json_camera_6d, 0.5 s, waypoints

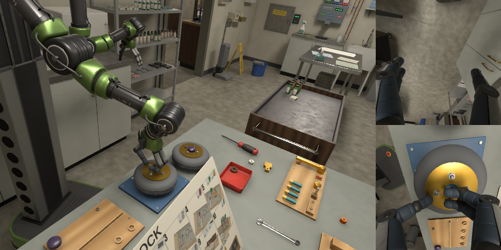R -135 147 849, -11 86 50, 83 35 -43, 18, tips 0 -18 130, 12 17 130, -12 16 130. L -361 -401 1503, -5 79 61, -91 -28 29, 126, tips 0 75 145, 12 -74 147, -12 -74 147. Base. Camera 648, 12 -86 -50
{"right": {"position": [-0.135, 0.147, 0.849], "rotation": [0.545, -0.368, 0.754, 0.832, 0.353, -0.428], "gripper": 0.018, "thumb": [0.000, -0.018, 0.130], "index": [0.012, 0.017, 0.130], "middle": [-0.012, 0.016, 0.130]}, "left": {"position": [-0.361, -0.401, 1.503], "rotation": [-0.405, 0.537, -0.740, -0.913, -0.285, 0.293], "gripper": 0.126, "thumb": [0.000, 0.075, 0.145], "index": [0.012, -0.074, 0.147], "middle": [-0.012, -0.074, 0.147]}, "base": [0.000, 0.000, 0.000]}

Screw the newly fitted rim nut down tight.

{"right": {"position": [-0.128, 0.145, 0.852], "rotation": [-0.656, -0.448, 0.608, 0.746, -0.263, 0.611], "gripper": 0.018, "thumb": [0.000, -0.018, 0.129], "index": [0.012, 0.017, 0.130], "middle": [-0.012, 0.017, 0.130]}, "left": {"position": [-0.361, -0.401, 1.503], "rotation": [-0.405, 0.537, -0.740, -0.913, -0.284, 0.294], "gripper": 0.126, "thumb": [0.000, 0.075, 0.145], "index": [0.012, -0.074, 0.147], "middle": [-0.012, -0.074, 0.147]}, "base": [0.000, 0.000, 0.000]}
